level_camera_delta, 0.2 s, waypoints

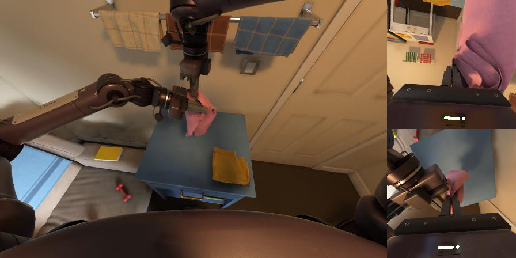R 4 283 376, 0 100 0, 37 0 93, 4. L 37 322 331, 94 34 2, -2 0 100, 2. Base. Camera 704, 0 80 60, 100 0 0

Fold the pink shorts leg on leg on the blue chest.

R472473496500500500496 L472473497500500501502 B500500500
